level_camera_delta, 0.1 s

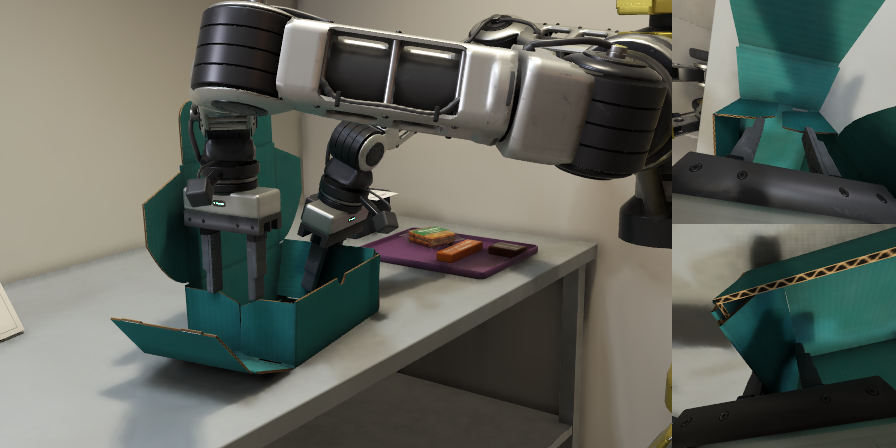R -37 364 1223, -30 94 16, -49 -1 -87, 29. L -130 314 1030, -1 100 1, -86 -1 51, 52. Base. Camera 406, -1 23 97, 100 3 0

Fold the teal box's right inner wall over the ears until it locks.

R500506505502500504490 L500505499500500499501 B500500500
